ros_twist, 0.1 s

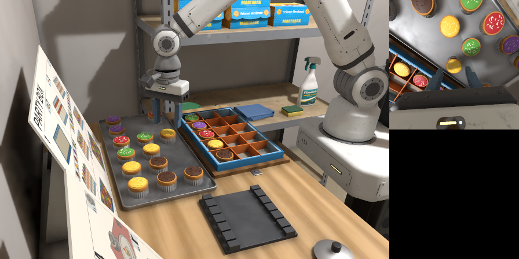R 603 -85 846, 0 0 -100, 78 -63 0, 53. Base. Camera 760 723 1250, -25 -85 -46, -96 27 2

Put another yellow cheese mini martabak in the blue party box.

twist: {linear: {x: -0.003, y: 0.004, z: -0.081}, angular: {x: 0.00, y: 0.00, z: 0.00}}
gripper: {position: 0.053}
cmd_vel: {linear: {x: 0.000, y: 0.000}, angular: {z: 0.00}}
